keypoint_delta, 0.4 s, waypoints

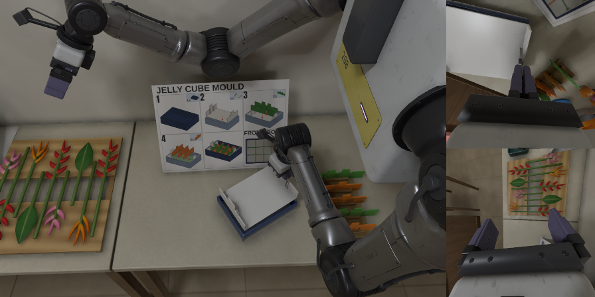R -377 501 563, -57 78 -25, -19 17 97, 94. L 166 829 513, 2 100 6, 85 -5 52, 2. Base. Camera 960, -1 81 59, 100 2 0

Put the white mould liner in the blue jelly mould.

R500500500 L499512500496501497504501502 B500500500
